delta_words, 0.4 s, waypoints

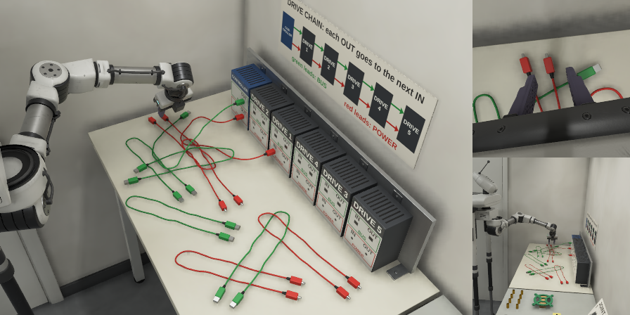R -212 999 1312, -27 87 41, 82 -2 58, 44. Base. Camera 1053, 1 68 74, 100 -1 0

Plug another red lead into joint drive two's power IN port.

R left 15 down 34 away 18 ccw 3 close 17 B500500500
